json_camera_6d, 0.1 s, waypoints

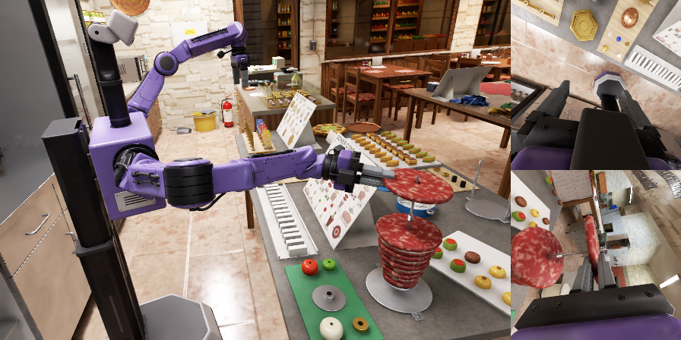R 321 22 757, 93 20 -31, 4 -89 -45, 14. L -67 -398 1431, 6 91 42, 39 37 -85, 94. Base. Camera 693, -6 -91 -42
{"right": {"position": [0.321, 0.022, 0.757], "rotation": [0.370, -0.409, 0.834, 0.039, -0.890, -0.454], "gripper": 0.014}, "left": {"position": [-0.067, -0.398, 1.431], "rotation": [0.921, -0.211, 0.329, 0.386, 0.368, -0.846], "gripper": 0.094}, "base": [0.000, 0.000, 0.000]}

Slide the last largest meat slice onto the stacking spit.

{"right": {"position": [0.326, 0.070, 0.778], "rotation": [0.377, -0.412, 0.829, 0.044, -0.886, -0.461], "gripper": 0.000}, "left": {"position": [-0.068, -0.397, 1.431], "rotation": [0.920, -0.211, 0.329, 0.387, 0.367, -0.846], "gripper": 0.094}, "base": [0.000, 0.000, 0.000]}
